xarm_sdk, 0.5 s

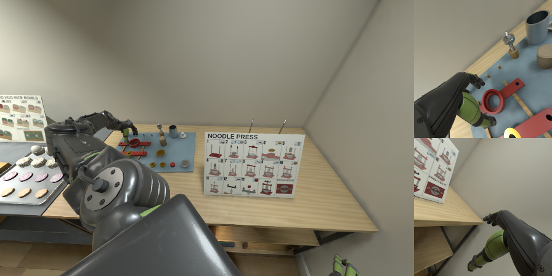R 367 -135 72, 58 0 -81, 81 -1 58, 96, tips 15 -12 123, 21 106 124, 4 106 125, -13 107 122, -28 104 102. L 101 844 72, -5 -4 -100, -67 -74 7, 80, tips 15 1 124, 24 -94 125, 6 -94 126, -10 -40 66, -21 -39 59. Base. Head 51 43. Camera 71 68 646, 46 57 -68, 78 -63 0
right.set_servo_cartesian([366.7, -134.5, 72.1, 144.2, -0.4, 89.2])
right.set_gripper_position(850)
right.move_thumb(14.9, -12.1, 123.0)
right.move_index(21.1, 105.7, 124.2)
right.move_middle(3.9, 106.4, 125.3)
right.move_ring(-12.5, 106.7, 121.6)
right.move_little(-28.1, 104.4, 102.2)
left.set_servo_cartesian([101.4, 843.8, 71.8, 176.2, 0.7, -41.9])
left.set_gripper_position(705)
left.move_thumb(15.0, 0.7, 124.3)
left.move_index(23.9, -94.0, 125.4)
left.move_middle(6.1, -93.9, 125.6)
left.move_ring(-9.7, -40.3, 66.2)
left.move_little(-21.4, -39.2, 59.5)
base.move(0.0, 0.0, 0.0)
head.move(51.3, 42.5)

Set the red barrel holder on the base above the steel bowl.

right.set_servo_cartesian([366.9, -134.4, 72.0, 144.3, -0.3, 89.2])
right.move_thumb(14.9, -12.0, 123.1)
right.move_index(21.1, 105.6, 124.3)
right.move_ring(-12.6, 106.7, 121.6)
left.set_servo_cartesian([103.2, 839.6, 35.1, 176.1, 0.6, -42.4])
left.set_gripper_position(703)
left.move_thumb(15.0, 0.6, 124.4)
left.move_index(23.9, -94.2, 125.4)
left.move_middle(6.0, -94.1, 125.6)
left.move_ring(-9.7, -40.4, 65.9)
left.move_little(-21.1, -38.8, 59.2)
base.move(0.0, 0.1, 0.0)
head.move(51.1, 42.4)
